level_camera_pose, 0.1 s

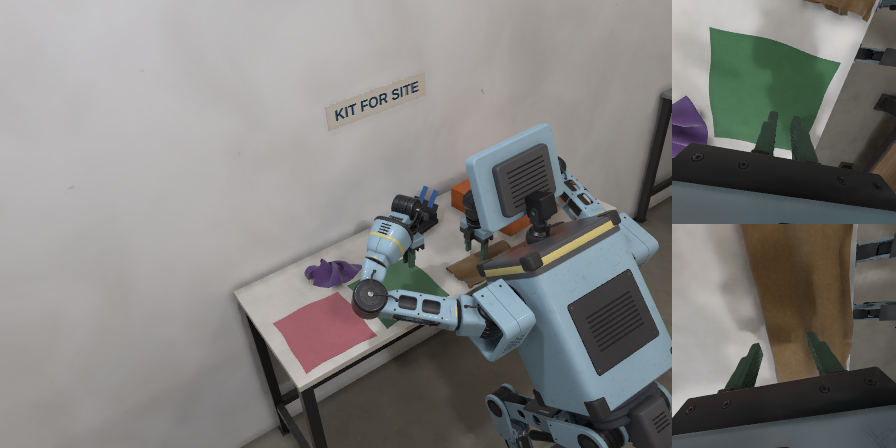R 337 1174 1446, 1 100 0, 54 -1 -84, 61. L 94 1084 1323, -1 100 0, 49 0 -87, 19. Base. Camera 1213, -7 56 82, 99 13 0
R584794611501600500554499416061 L524771581499600500549500413019 B500500500

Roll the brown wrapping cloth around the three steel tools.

R584795611
